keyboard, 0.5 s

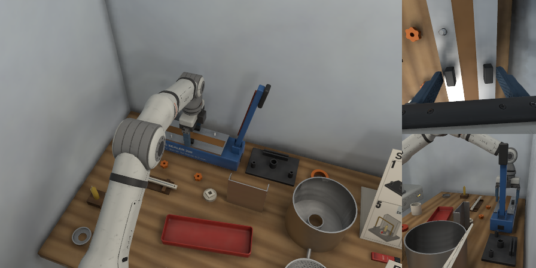R -37 970 809, 0 100 0, 35 0 94, 89. Camera 1062, -1 77 64, 100 1 0

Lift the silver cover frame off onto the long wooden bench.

> x23
